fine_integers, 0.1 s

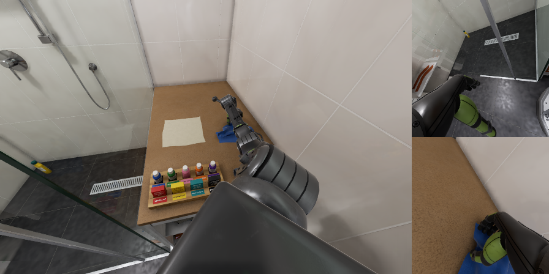R 344 -764 839, -1 0 -100, -12 -99 0, 48, tips 15 15 124, 21 79 125, 4 78 125, -13 79 122, -27 80 109. L 281 320 724, -17 1 -99, -99 0 17, 96, tips 15 12 123, 21 -106 124, 4 -106 125, -13 -107 122, -28 -104 102. Base. Head -55 45. Camera 67 -68 1416, 41 -58 -71, -82 -57 0
34433,-76354,83852,-31341,1833,110,4827,1526,1521,12426,2102,7872,12500,407,7824,12498,-1254,7887,12173,-2749,8046,10919,28067,31971,72424,21334,-21338,-1912,9600,1504,1197,12309,2111,-10566,12423,400,-10620,12530,-1256,-10690,12154,-2816,-10437,10222,0,0,0,-9586,7857

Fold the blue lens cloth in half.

34473,-76366,83600,-31340,1834,116,4843,1531,1529,12428,2099,7902,12523,404,7896,12517,-1251,7920,12143,-2740,8053,10916,28070,31981,72417,21335,-21341,-1897,9600,1501,1196,12309,2112,-10564,12424,400,-10617,12530,-1257,-10691,12154,-2817,-10435,10223,-2,5,-1,-9584,7856
